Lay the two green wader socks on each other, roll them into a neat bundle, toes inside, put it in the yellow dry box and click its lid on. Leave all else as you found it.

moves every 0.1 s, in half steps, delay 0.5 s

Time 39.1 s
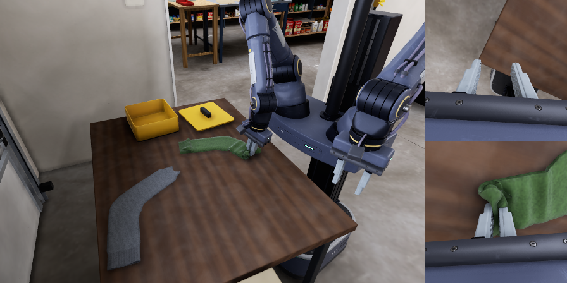C535 R537659454489599511433484572008e536536491 L582617367500600500429500571043e637522409

R482474521469500470500
R479486523466500469500
R475498526466500469500
R477508524469500472500
R480514521474500477500
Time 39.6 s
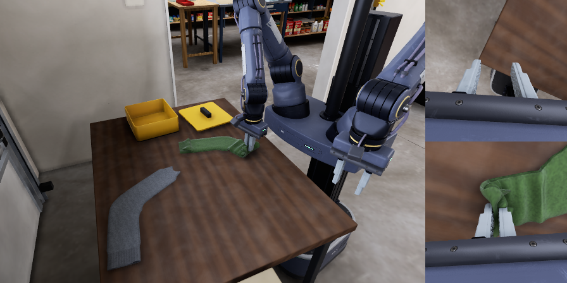C535 R535653456501600500432501573008e532533505 L582617367500600500429500571043e637522409

R486518518480500484500e463556562
R491518512485500487525
R496510507
hold
hold
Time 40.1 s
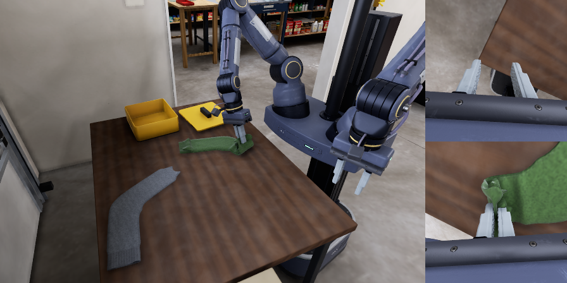C535 R529651462527592471438540567006e520541533 L582617367500600500429500571043e637522409

hold
hold
R500498502
R494496510
R486490518
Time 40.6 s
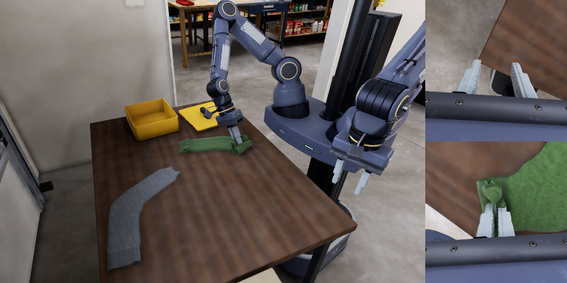C535 R526654464536585461442553562006e514550543 L582617367500600500429500571043e637522409

R481482523503500503500
R479474525508500506500
R484468520516500515500
R492462510524500523508
R508464492533500529500
